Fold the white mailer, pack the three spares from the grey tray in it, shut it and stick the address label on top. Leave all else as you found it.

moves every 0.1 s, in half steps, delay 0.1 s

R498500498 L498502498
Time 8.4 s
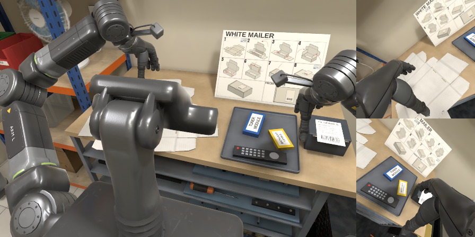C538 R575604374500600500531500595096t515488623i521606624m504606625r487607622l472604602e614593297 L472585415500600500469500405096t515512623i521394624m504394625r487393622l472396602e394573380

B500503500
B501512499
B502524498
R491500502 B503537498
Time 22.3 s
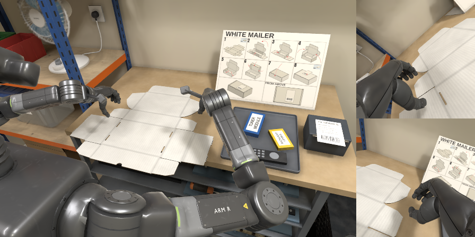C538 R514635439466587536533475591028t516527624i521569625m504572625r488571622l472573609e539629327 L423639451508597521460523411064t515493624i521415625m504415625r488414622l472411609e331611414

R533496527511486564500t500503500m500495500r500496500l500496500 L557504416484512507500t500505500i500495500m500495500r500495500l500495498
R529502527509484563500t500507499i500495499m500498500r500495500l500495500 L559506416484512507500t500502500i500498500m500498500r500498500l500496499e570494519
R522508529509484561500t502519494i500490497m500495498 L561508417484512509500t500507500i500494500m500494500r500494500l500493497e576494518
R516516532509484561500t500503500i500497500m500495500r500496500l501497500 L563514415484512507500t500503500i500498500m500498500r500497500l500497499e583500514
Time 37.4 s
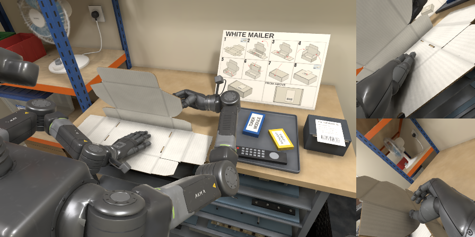C538 R485625435406510467467502595021t511526625i521561626m504561625r487562621l473563609e518636354 L449665404514595526456530415029t555396574i527357597m505346601r483356598l461379588e370619419

R538504543485528511500t503501500
R532512521495526493500t503501499i500503499m500503500r500503500
R532514505500524482500t502499499i500504500m500504500r500504500l500504500 Li499506507m502515514
R530516502500524480500t501499500i500503500m500503500r500503500l500502500 Lm502514514
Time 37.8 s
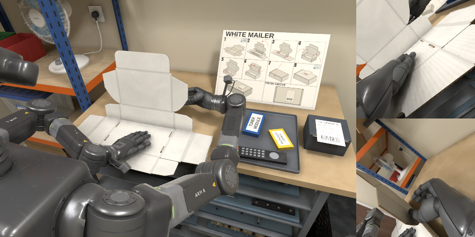C538 R492625443401503484485508598022t514528624i521564625m504565625r488565621l473567609e518635355 L449665404514595526456530415029t555396574i527357597m505346601r483356598l461379588e370619419

R530516502500524480500t500495500i500506500m500505500r500506500l500505500e531508460 Lr501505506
R528516504500524480500t500497500i500503500m500503500r500503500l500503500e531504462 Li499506506m502515514
R530516504500524480500t500494500i500506500m500506500r500506500l500506500 Li500505506m502516515
R528516504500524482500t500497500i500502500m500503500r500502500l500503500 Lr501505506
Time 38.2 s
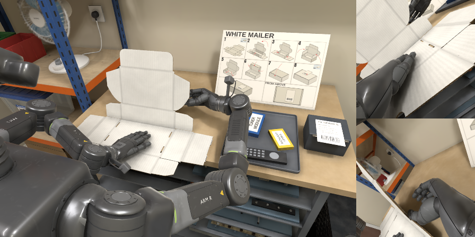C538 R499629444401517501502509600031t515524624i521570625m504570625r488571621l472572609e524637347 L449665403514595526456530415030t555396574i527357597m504346601r482355598l461379587e370619419

R528516504500524482500t500493500i500506500m500506500r500506500l500507500 Li500505505m502515514r501505505
R528516504500524482500t500497500i500502500m500502500r500502500l500502500 Li500506506r501506506
R528514504502524480500t501493500i500507500m500507500r500507500l500507500 Li500505505m502516514r501507506
R524522503502522482500t501498500i500502500m500502500r500502500l500502500 Lm502516514r501505505
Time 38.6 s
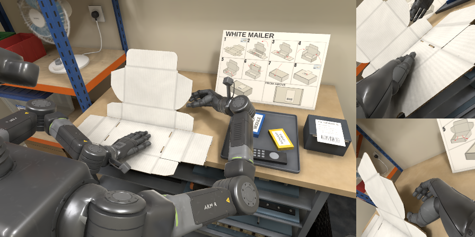C538 R505632446406529517520508598042t514518624i521575625m504575625r488576622l472578609e528637341 L449665403514595527456530415029t555396574i527358598m504346602r482356598l461379587e370619419

R511544496501516486500t500495500i500505500m500505500r500505500l500505500
R500560492500510492500 Li500504504
R496548491499506496500t500497500i500503500 Li500504503r501504504
Li500504503
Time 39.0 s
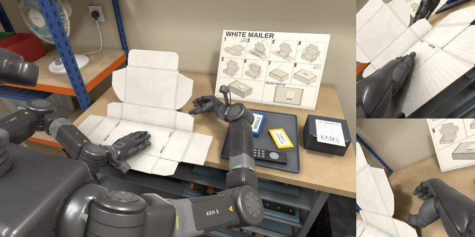C538 R507641445411537526530505595052t515513624i521580625m504581625r488581622l472584609e529640335 L449665403515595526456530415029t555396574i526358599m504347602r482356598l461379587e370619419

Li500504502
Li500503502r502504504
R498502500 Li500503501
R486502479500492500500 Li500504502m502516515
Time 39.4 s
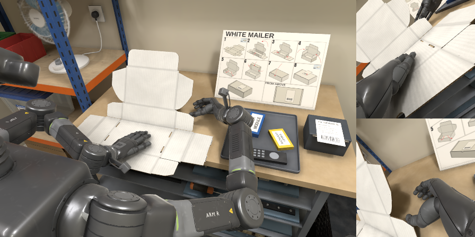C538 R507641445411537527531505595054t515512624i521581625m504581625r488582622l472584609e529641334 L449665404514595526456530415030t555396574i527357596m504346601r482355597l461378587e370619419

R468502446500480500500 Li500505503m502517516r502505506
R454502429500468500500 Li500504503
R447504433500462500500
R432500453500462500500 Li500503504m502518517
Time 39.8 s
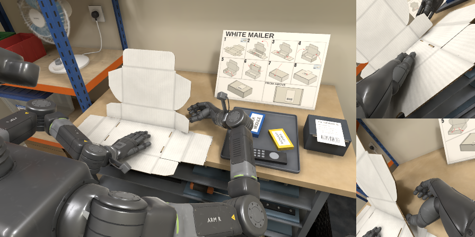C538 R501642435408537514517505598052t515514624i521581625m504581625r488582622l472584609e530643329 L449665403514595526456530415029t555396574i527358595m504345600r482355597l461378587e370619419

R414498470500464500500t499500500i500499500r500499500 Lr501505506
R409496487500474500500t500502500m500499500r500497500l500497500e487502524 Li500503505
R423498506500486500500t501507500i500496500m500498500r500494500l500494500e487502524
R448500514500498500500t502512499i500494500m500497500 Li500504506m503519518l500500499
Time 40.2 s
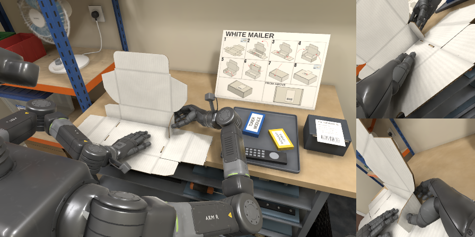C538 R485641429407537494496505600050t514515624i521580625m504581625r488580622l472582609e528644332 L449665403514595526456530415030t555396574i527357596m504346601r482355597l460378587e370619419

R471502512t502514498i500493499m500496499l500497500 Lr501506506
R486500507500504500500t501507499i500495500m500498500
R489500504500506500500t500505499i500492499m500496499r500496500l500496500 Li500503504r501505505l500499499
R491502502500506500500m500496500r500495500l500495500 Lm503518516l500499499
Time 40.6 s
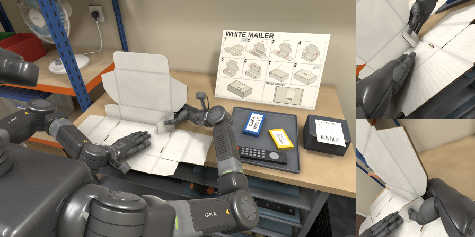C538 R480641431407537495497505600036t515526623i521576625m504577625r488576622l472578609e527644334 L449665403514595527456530415029t555396574i527357597m504346601r482355598l461380589e370619419

R493502503500508500500t500505500i500493499m500496500l500495500 Li500503503
R493502503500508500500t500507499i500494499m500497500r500497500 Li500502502l499499498
R494502501500510500500t501508499i500494500m500497500r500497500l500497500 Lm502519517
Rm500497500r500497500l500497500 Li500503503m502520517l500499499
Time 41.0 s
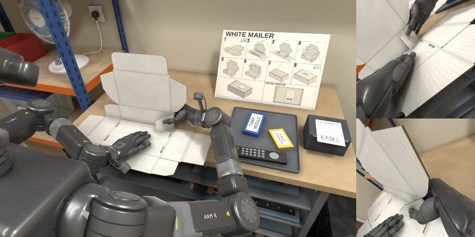C538 R479641432407537500502505600027t515529623i521570624m504572625r488570622l472572609e527645333 L449665403514595526456530415030t555396574i527356597m504346601r482355597l461380588e370619419

R496500499500504500500t501505499i500495500m500497500 Ll500498498
Rt500504499i500495499 Ll500497497
R498502502t500502500i500496499 Lm503520518l499498497
Rt500503499 Ll499498497
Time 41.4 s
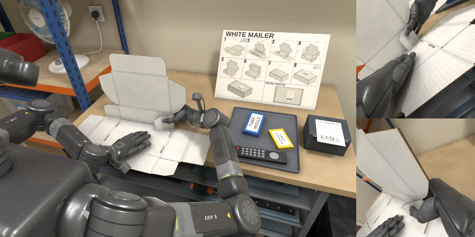C538 R478640432407537503505505600020t515533623i521567625m504569625r488568621l472569609e527645331 L449665403514595526456530415029t555396574i527357597m504346601r482355598l461378587e370619419

Rt500499500i500499500m500501500
Rt499499501i500498500m500499500r500496500l501496500
Rt500499501r500497500l500497500 Lm502521518r502505505
R500502498500496500500t500501500i500499500m500499500r500501500l500501500
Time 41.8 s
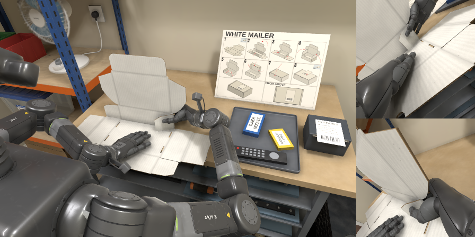C538 R478641432407537503505505600021t514531623i521567625m504569625r488566622l472567609e527645332 L449665403514595526456530415030t555396574i527357597m504346601r482355597l460378587e370619419

R500502498500492500500i500500499m500501500
R500502498500490500500t500501499i500501500m500502500r500504500l500504500
R502502498500492500500t500502499i500499500m500501500r500501500l500501500
R505502497500492500500t500501499i500499500m500501500r500501500l500501500 Lm502521518
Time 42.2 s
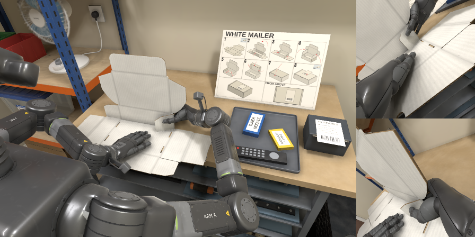C538 R479641432407537498500505600023t514531623i521569625m504569625r488568622l472570609e527645333 L449665403514595526456530415029t555396574i527357597m504346601r483355598l460378587e370619419

R505502495500494500500t500498500i500501500m500503500r500503500l500503500
R507504495500496500500t500488501i500508500m500509501r500510500l500511500 Lm502522519r501504505
R509504494t501491501i500503500m500503501r500504500l500505500
R516502491t501486500i500508499m500506500r500506500l500507500
